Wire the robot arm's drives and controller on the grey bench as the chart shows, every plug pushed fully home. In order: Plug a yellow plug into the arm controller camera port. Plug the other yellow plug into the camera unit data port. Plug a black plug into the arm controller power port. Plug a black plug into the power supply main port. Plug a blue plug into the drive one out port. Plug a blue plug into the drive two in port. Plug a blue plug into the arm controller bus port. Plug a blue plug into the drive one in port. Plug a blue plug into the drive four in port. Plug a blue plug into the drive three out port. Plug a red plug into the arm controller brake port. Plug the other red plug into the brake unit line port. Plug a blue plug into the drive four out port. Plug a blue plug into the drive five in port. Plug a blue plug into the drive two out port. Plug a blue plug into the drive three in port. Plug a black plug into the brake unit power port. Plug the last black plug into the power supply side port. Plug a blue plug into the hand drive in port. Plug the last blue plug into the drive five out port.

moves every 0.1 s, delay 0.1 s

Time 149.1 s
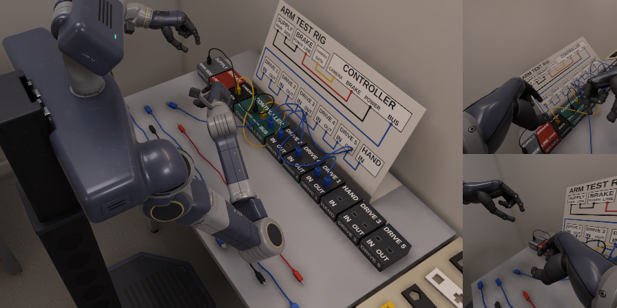C548 R472736521443560556553475581015t515526624i515568625m507543574r490541566l478539560e512745404 L464709550552585490415549480015t515474624i515432626m507456574r490460566l479461559e371739530

R477516538491503500500e492489549 L464486537490492513500
R478517536492503500500e491487545 L466486536490491513500
R481520531492503500500 L470487532490491514500
R484525526491504500500 L475489526491491514500
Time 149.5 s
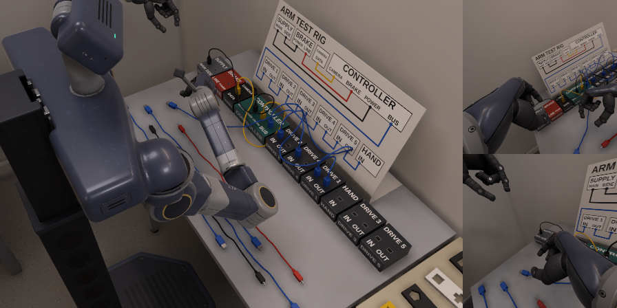C548 R460744538443567548555487583015t515526624i515568625m507543574r490541566l478539560e509740425 L447704566536591480411527462015t515474624i515432626m507456574r490460566l479461559e365723539

R488531518491504500500 L486493515492490514500e494467510
R491536511492504500500 L495497505493491513500
R492539507494503500500 L500499500497495508500
R491537506496502500500e488504507 L501500498499498503500
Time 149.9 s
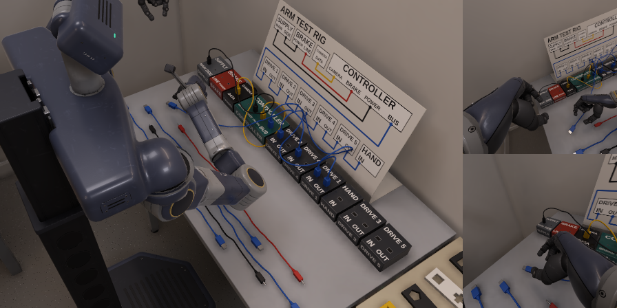C548 R454758547445573541559498581015t515526624i515568625m507543574r490541566l478539560e502739436 L439701574520594471415502448015t515474624i515432626m507456574r490460566l479461559e363708544

R495522503498501499500
R499506500
hold
hold
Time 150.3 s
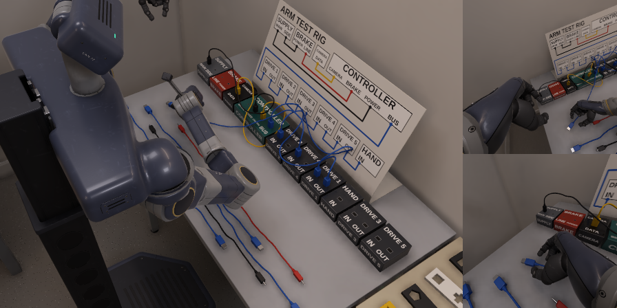C548 R452769549446575539560501580015t515526624i515568625m507543574r490541566l478539560e499740437 L439701574518594470415499447015t515474624i515432626m507456574r490460566l479461559e363707544

R500499499
hold
L500499498
L500499497
hold
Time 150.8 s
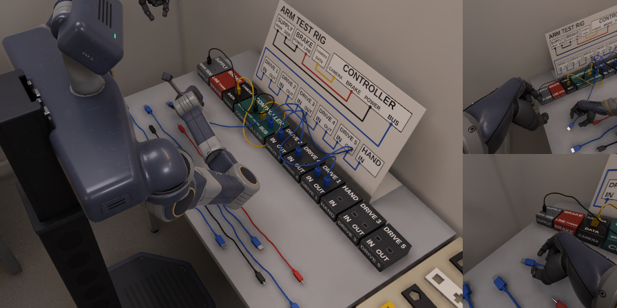C548 R452769549446575539560501580015t515526624i515568625m507543574r490541566l478539560e499740437 L440701574518594470415500447015t515474624i515432626m507456574r490460566l479461559e363707544

hold
hold
R493503506500499500500t500503500i500498500
R488508512t501508498i501492498m500501498r500500499l501500498
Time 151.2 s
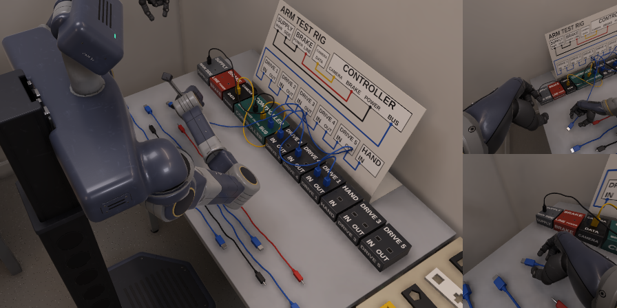C548 R451769549446575539560501580014t515526624i515568625m507543574r490541566l478539560e499740437 L440701574518594470415500447015t515474624i515432626m507456574r490460566l479461559e363707544

R489510510500499501500t501503500i501497500m500501500r500499500l501500500
R494510505500499501500t500501501i500498501
R498509501t500501501i500499501r500500501
R499509499t500503500i500496500
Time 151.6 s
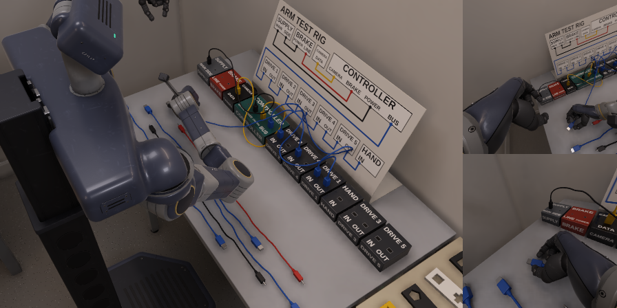C548 R447773554445574538558502581009t515530624i516564626m507544573r490540566l479539559e496739442 L440701574518594470415500447015t515474624i515432626m507456574r490460566l479461559e363707544

R499506498t500505500i500495500
Ri500495500
R500499499t500504499i501495499
Rt501515495i503485494m500500498r500500498l500500498
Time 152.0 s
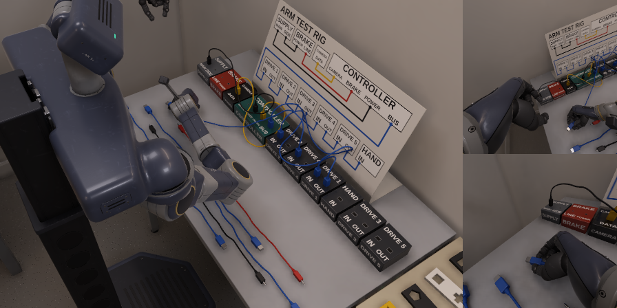C548 R447776554445574538558502581004t515533625i515561626m507544574r490540566l479539560e495740441 L440701574518594470415500447015t515474624i515432626m507456574r490460566l479461559e363707544

Rt502525489i504476488m500500497r500500497
Rt503528488i505473487m500500497r500500497l500500497
Rt503528488m500500497r500500497
Rt506527488i502473486m500500497r500500497l501500498
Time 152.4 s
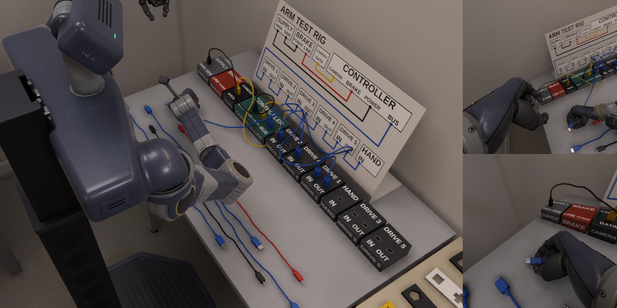C548 R447776554445574538558502581001t513535624i518559625m507544571r490540563l479540557e495740441 L440701574518594470415500447015t515474624i515432626m507456574r490460566l479461559e363707544

Ri505473487m500500497r500500497l501501498
Rm500500497r500500497l500501498
hold
Rm500500497r500501497l500500498
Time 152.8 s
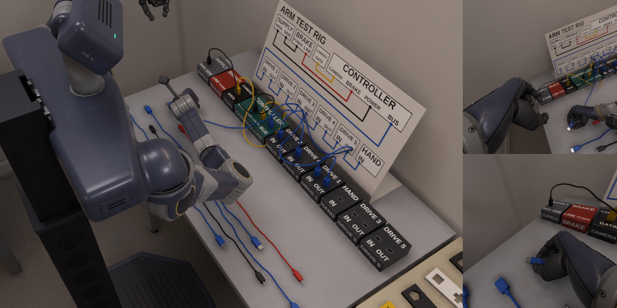C548 R447776554445574538558502581002t515535624i516559625m507544567r490540560l479541554e495740441 L440701574518594470415500447015t515474624i515432626m507456574r490460566l479461559e363707544

R500499498
R501499497m500500497l500501498
hold
Rm500501499r499501499l500501499
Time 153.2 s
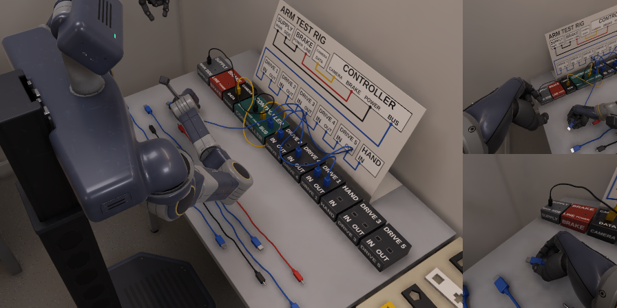C548 R448776553445574538558502581002t515535624i516559625m507544564r491541557l479541552e495740441 L440701574518594470415500447015t515474624i515432626m507456574r490460566l479461559e363707544

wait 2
R500486498r500502499
R501472497500499499500e508490504
R504462493500498497500e514486504
R506456489500497494500e516484504
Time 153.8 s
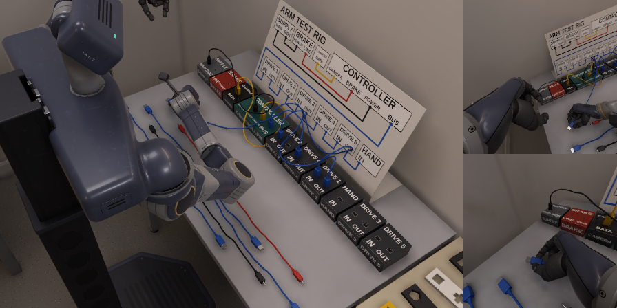C548 R448770553445574538558502582002t515535624i516559625m507545563r490543556l478542551e497738441 L440701574518594470415500447015t515474624i515432626m507456574r490460566l479461559e363707544

R507451487500496492500e517480505
R507449485500495490500e517476506
R509453483500494490500e517476504
R512458482500494490500e518477501
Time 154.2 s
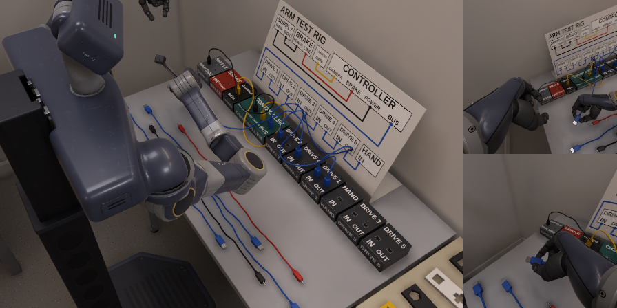C548 R451749548452580535553495585002t516535624i516559625m507545563r490543556l478542551e504730443 L440701574518594470415500447015t515474624i515432626m507456574r490460566l479461559e363707544

R516464479500494490500e519480497
R520470476500494490500e520483492
R524477473500494490500e521487485
R527483470500494489500e521490480
